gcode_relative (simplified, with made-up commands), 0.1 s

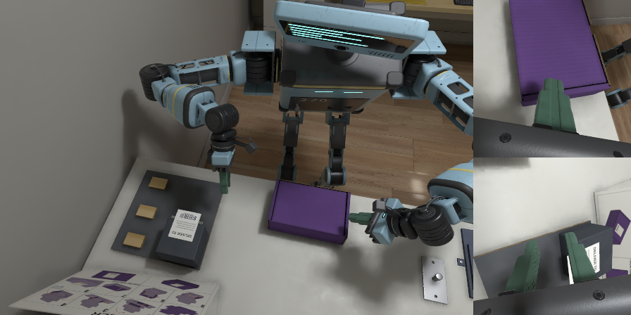R 485 -316 980, 54 3 -84, 84 -2 54, 31. L 546 51 954, -34 -61 -72, -88 48 1, 0. Base. Camera 924 -173 1812, -54 -12 -83, -11 99 -7

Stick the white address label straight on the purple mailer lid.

T1 G91 G1 X4.8 Y-23.0 Z-1.6 A-0.4 B-1.8 C-1.7 S27.4
T2 G91 G1 X0.0 Y0.0 Z0.0 A0.0 B0.0 C0.0 S0.1
